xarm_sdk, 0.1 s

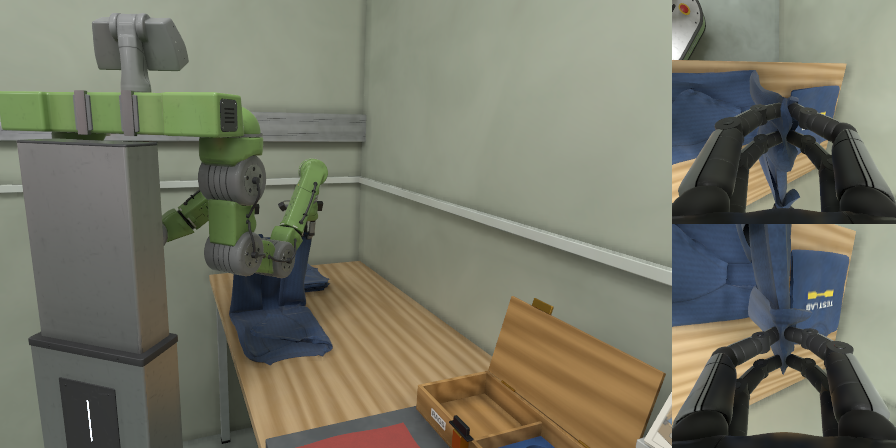R 564 -181 280, 39 29 -87, 70 53 48, 1, tips 19 -9 144, 18 8 144, -18 9 145, -18 -8 144. L 444 -21 280, 38 29 -88, 70 52 48, 1, tips 18 11 145, 18 -7 143, -18 -7 144, -18 10 145. Base. Camera -827 -699 650, 94 27 -22, 28 -96 2
right.set_servo_cartesian([564.2, -180.6, 280.1, 151.0, -0.1, 127.0])
right.set_gripper_position(6)
right.move_thumb(18.7, -9.2, 144.5)
right.move_index(18.4, 7.7, 144.3)
right.move_middle(-18.4, 9.1, 144.8)
right.move_ring(-18.4, -8.4, 144.3)
left.set_servo_cartesian([443.5, -21.2, 279.6, 151.3, -0.1, 126.7])
left.set_gripper_position(9)
left.move_thumb(18.5, 10.6, 145.2)
left.move_index(18.4, -6.7, 143.5)
left.move_middle(-18.4, -6.9, 143.9)
left.move_ring(-18.4, 10.1, 145.1)
base.move(0.0, 0.0, 0.0)

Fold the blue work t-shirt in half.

right.set_servo_cartesian([543.3, -196.1, 258.7, 153.3, 0.1, 126.9])
right.set_gripper_position(0)
right.move_thumb(18.6, 11.3, 133.2)
right.move_index(18.4, -21.0, 126.2)
right.move_middle(-18.4, -22.4, 125.4)
right.move_ring(-18.4, 21.3, 125.6)
left.set_servo_cartesian([422.4, -36.5, 258.7, 153.1, -0.1, 126.7])
left.set_gripper_position(0)
left.move_thumb(18.4, -11.0, 132.8)
left.move_index(18.4, 21.4, 126.5)
left.move_middle(-18.4, 22.3, 125.8)
left.move_ring(-18.4, -22.0, 125.1)
